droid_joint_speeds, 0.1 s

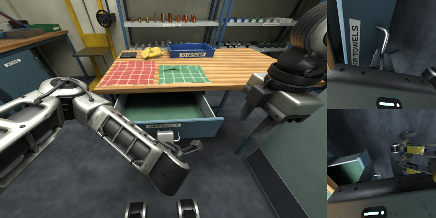R joints 130 68 -109 134 -66 94 -27, 295 -241 887, -1 0 -100, -100 -1 1, 46. L joints 84 3 -110 126 37 -106 37, 344 -18 739, 72 1 -70, -70 -2 -72, 10. Torso joints 237. Base. Head -3 43. Camera 123 -4 1116, 73 -4 -68, -5 -100 0

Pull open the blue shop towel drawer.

[0.00, -0.01, 0.00, 0.00, 0.00, 0.00, 0.01, 0.58, -0.01, 0.01, -0.01, 0.04, -0.01, -0.02, 0.02, 1.00, 0.000, 0.000, 0.000, 0.00, 0.00, 0.00]
